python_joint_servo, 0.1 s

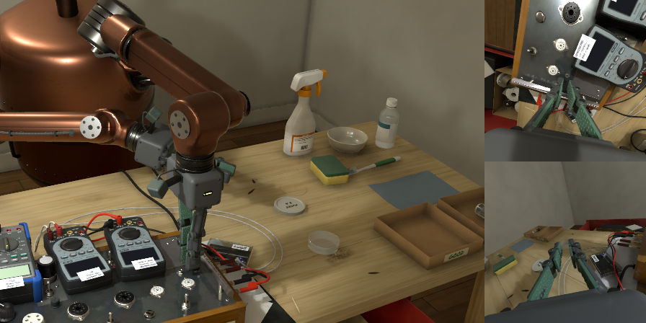R joints 99 0 -64 76 -126 20 23, 435 515 937, 7 98 -17, 100 -7 0, 18. L joints 133 31 128 70 51 80 -105, 704 532 909, 0 0 -100, -70 -72 0, 13. Torso joints 185. Camera 1719 836 1659, -86 -19 -47, -25 97 7
right.servo_j([1.725, -0.003, -1.118, 1.335, -2.191, 0.352, 0.402])
right.gripper.move(0.018)
left.servo_j([2.325, 0.541, 2.234, 1.215, 0.894, 1.393, -1.825])
left.gripper.move(0.013)
torso.move(0.185)

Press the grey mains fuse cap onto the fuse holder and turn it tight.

right.servo_j([1.726, -0.003, -1.119, 1.333, -2.189, 0.351, 0.401])
left.servo_j([2.324, 0.543, 2.239, 1.213, 0.892, 1.390, -1.843])
left.gripper.move(0.000)
